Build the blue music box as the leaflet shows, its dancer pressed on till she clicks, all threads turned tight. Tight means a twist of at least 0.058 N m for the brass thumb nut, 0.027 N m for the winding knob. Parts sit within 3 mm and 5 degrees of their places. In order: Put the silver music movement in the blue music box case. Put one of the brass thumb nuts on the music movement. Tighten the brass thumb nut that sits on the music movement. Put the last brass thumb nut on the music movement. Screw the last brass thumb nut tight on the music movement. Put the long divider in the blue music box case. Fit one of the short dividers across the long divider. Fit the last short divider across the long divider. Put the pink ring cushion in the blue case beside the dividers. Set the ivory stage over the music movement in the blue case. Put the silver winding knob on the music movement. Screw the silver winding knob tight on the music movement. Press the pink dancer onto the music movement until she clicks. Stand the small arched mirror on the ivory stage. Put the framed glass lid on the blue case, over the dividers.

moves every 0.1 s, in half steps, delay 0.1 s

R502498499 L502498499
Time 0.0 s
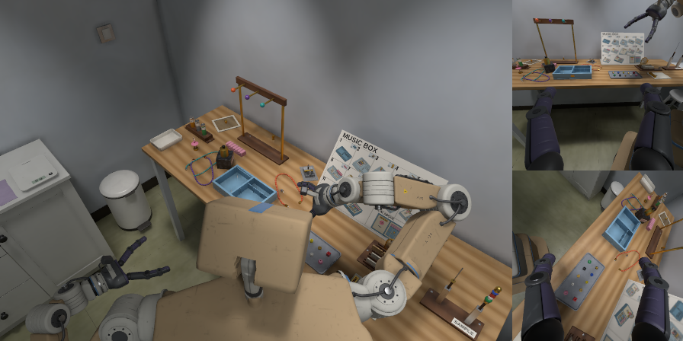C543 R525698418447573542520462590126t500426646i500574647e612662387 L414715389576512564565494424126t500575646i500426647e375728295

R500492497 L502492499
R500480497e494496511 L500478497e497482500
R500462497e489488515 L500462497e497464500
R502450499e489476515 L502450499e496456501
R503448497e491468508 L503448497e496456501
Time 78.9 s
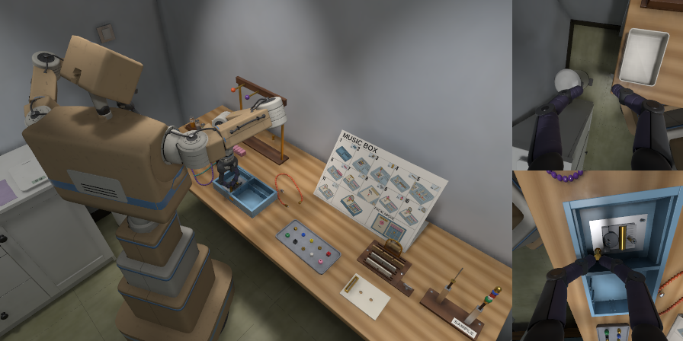C543 R463752497501600500575500566004t500489646i500510646e507656485 L343728594508595531583511446044t500530646i500470646e293639550

R499498498501470502500
hold
R500498497500500500500
hold
R499504498
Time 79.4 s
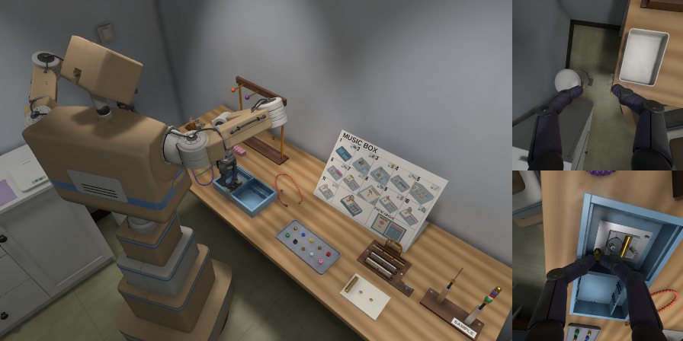C543 R463752497500600500558500581004t500489646i500510646e507656484 L343728594508595531583511446044t500530646i500470646e293639550

R497512500
R497512500500504500500
R499510498500512500500
R499508496500548500500i500501501
R499506496500590500500t500501500i500501502e501504502
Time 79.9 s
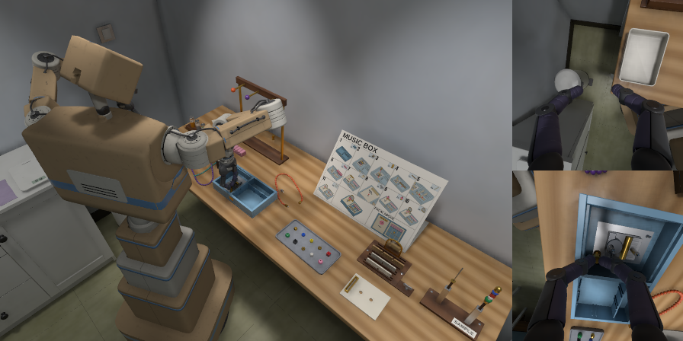C543 R463754498501600500565500576004t500489646i500509645e507658485 L342728594508595531583511446044t500530646i500470646e293639550

R499506496500612500500
R499506496500618500500
R499506496500620503500i500501503
R498506494500618503500e500504497
R498508494498620501500
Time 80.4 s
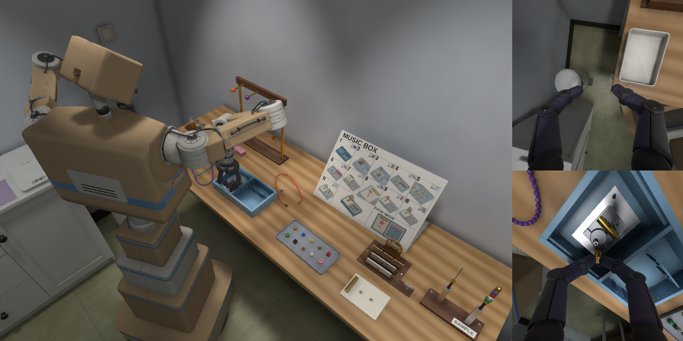C543 R464754498500600500599500485004t500489646i500510646e507659484 L342728594508595531583511446044t500530646i500470646e293639551

R496508495500622500500
R496508495500620500500
R496508495500620503500
R495508497500622503500
R493508495501622502500e497508503
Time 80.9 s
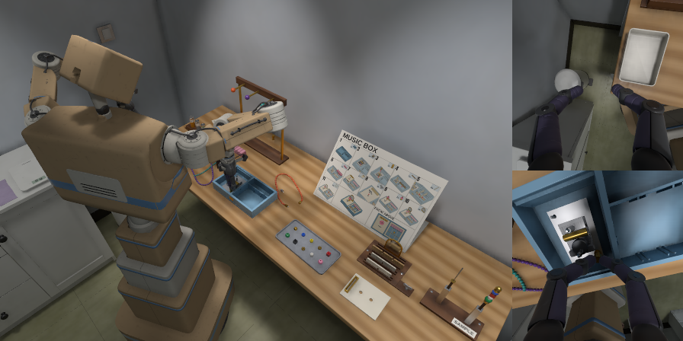C543 R464754497500600500531500405004t500489646i500510646e508659483 L343728594508595531583511446044t500530646i500470646e293639551

R493508498500618500500t500501501i500501503
R493508498501618502500
R494508500501620502500t500501500i500502503
R493508501501620502500
R494508502500618500500i500503502e495508507
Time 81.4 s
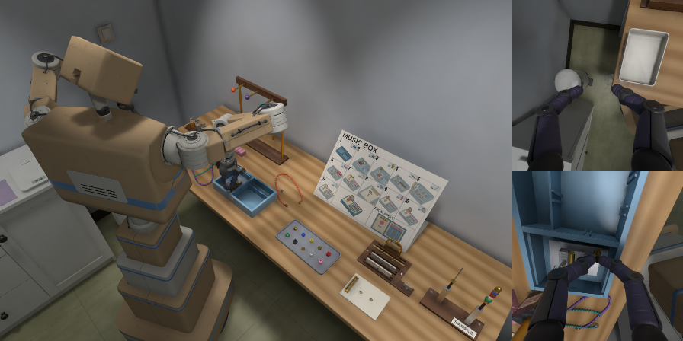C543 R464754497500600500430500428003t500489647i500509647e508660483 L343728594508595531583511446044t500530646i500470646e293639551

R496508501500620500500e497504505
R497508503501620502500t500502499i500505502e497510500
R498508501501620502500i500505503e500510497
R498508501500618500500t500503499e497510503
R498508501500622500500i500506503e497510503
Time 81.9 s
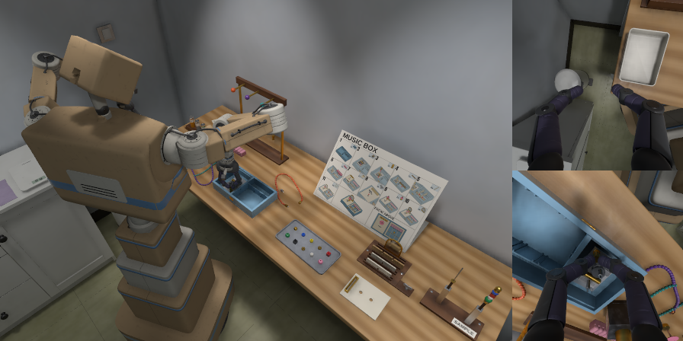C543 R463754497500600500404500528003t500488646i500508646e508661483 L342728594508595531583511446044t500530646i500470646e293639551

R500506500500622500500e500508500
R500506500500618500500i500507503
R499506498500620500500t500504499i500507503
R499506498502612499500i500507503
R499496498502576499500i500505502e500496503
